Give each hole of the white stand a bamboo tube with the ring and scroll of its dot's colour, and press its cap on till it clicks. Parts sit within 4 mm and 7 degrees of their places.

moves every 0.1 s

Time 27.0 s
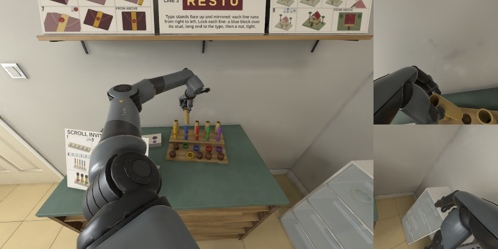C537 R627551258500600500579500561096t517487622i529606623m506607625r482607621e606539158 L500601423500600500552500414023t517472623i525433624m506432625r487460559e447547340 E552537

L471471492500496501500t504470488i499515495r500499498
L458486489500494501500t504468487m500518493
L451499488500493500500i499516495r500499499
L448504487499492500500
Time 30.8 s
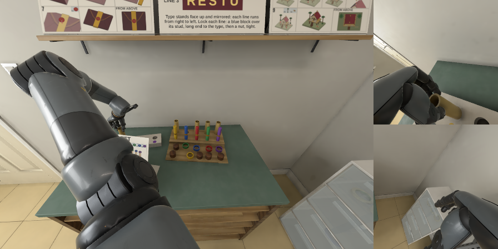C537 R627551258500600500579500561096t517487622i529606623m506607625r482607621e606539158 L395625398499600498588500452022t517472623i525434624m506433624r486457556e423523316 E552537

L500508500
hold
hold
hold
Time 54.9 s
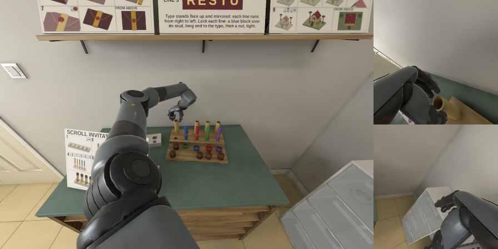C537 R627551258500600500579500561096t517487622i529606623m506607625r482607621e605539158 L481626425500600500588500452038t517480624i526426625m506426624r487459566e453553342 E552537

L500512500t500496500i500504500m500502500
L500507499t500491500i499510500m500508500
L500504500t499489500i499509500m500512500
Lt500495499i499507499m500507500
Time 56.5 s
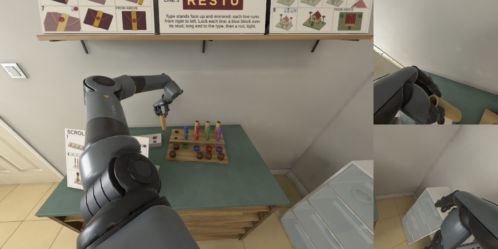C537 R627551258500600500579500561096t517487622i529606623m506607625r482607621e606539158 L457610418500600501588501452020t517471623i525437624m506432624r487459558e436539333 E552537

L454481486t503473490i499511496r500499498
L454481486499500500500t503474490r500499499
L453481486t503475491m500514494r500499499
L453480486i499510497m500514495
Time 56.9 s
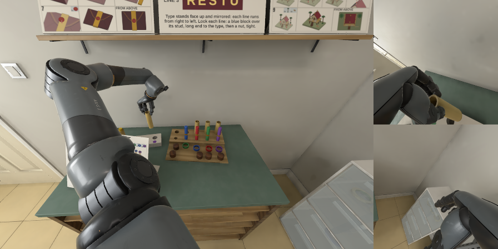C537 R627551258500600500579500561096t517487622i529606623m506607625r482607621e606539158 L436602412500600500588501452020t517471623i525437624m506432624r486458557e427527322 E552537

L454481486
L454481486
L453481486t503479493i499509497m500513495
L453481487t502482495i499508498m500511496
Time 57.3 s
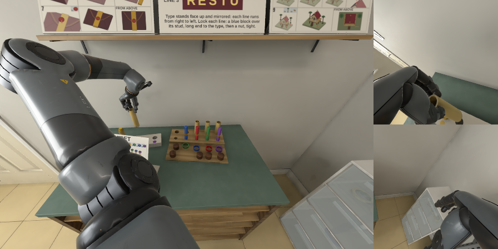C537 R627551258500600500579500561096t517487622i529606623m506607625r482607621e606539158 L416594406500600500588500452021t517471623i525437624m506432624r486457557e423517311 E552537

L453481486i499507498e491491479
L453481486t502483495m500510496
L453484486i500506498
L453488486
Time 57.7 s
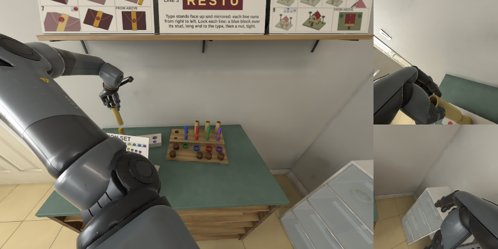C537 R627551258500600500579500561096t517487622i529606623m506607625r482607621e606539159 L395587400499600500588500452021t518472623i525437625m506432624r486457557e420514302 E552537

L457498487t502481494i499508497m500511496
L462509489
L472521492t502477492i499510497m500513495
L482530495t502480494i499508498m500512496
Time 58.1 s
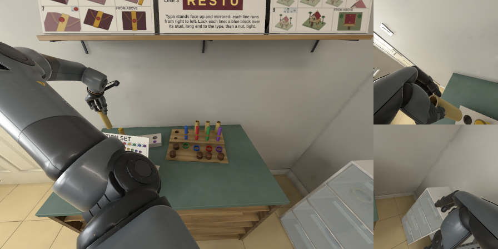C537 R627551258500600500579500561096t517487622i529606623m506607625r482607621e606539159 L380593395500600500587500452021t517472623i525437624m506432624r486457557e418515299 E552537

L491535498t502479493
L497535499t502476492i499510497m500514495
L499535499t502474490i499512496m500515494
L500534499t503472489i499513495m500516493
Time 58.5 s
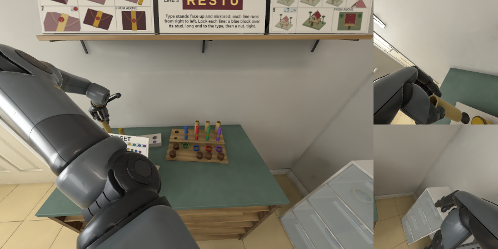C537 R627551258500600500579500561096t517487622i529606623m506607625r482607621e606539158 L379609395500600500587500452020t517471623i525437624m506431624r486457557e418519304 E552537

L500528500t502478493i499509497m500513495
L500520500t502481494i500507497m500512495
L500512500t502481494i500507498
L500505499
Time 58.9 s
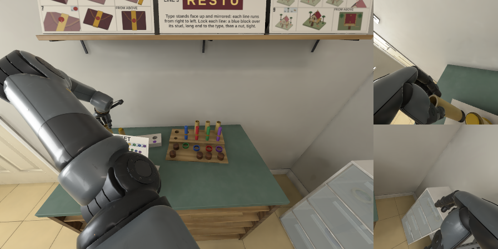C537 R627551258500600500579500561096t517487622i529606623m506607625r482607621e606539158 L379617395500600500587500452021t517471623i525437624m506431624r486457557e419522308 E552537

L500501499
hold
hold
L501506502499500501500
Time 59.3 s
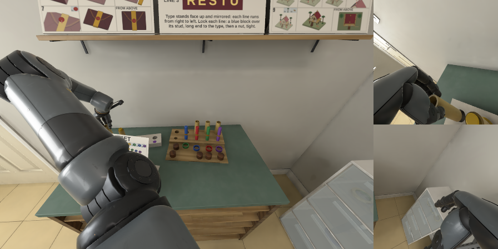C537 R627551258500600500579500561096t517487622i529606623m506607625r482607621e606539158 L379617395499600500588501452021t517471623i525437624m506431624r486457557e419522309 E552537

L502511503499499502500
L502512502
L501510502500500501500
L500509500
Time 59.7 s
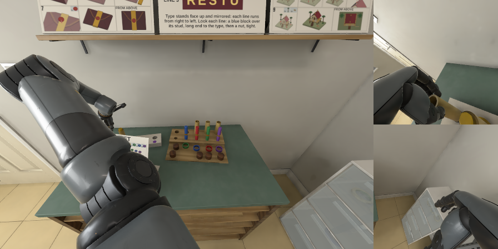C537 R627551258500600500579500561096t517487622i529606623m506607625r482607621e606539158 L379622396497600499588502452021t517471623i525437624m506431624r486457557e420524312 E552537

L500510499
L500512500
L500513501
L500508500
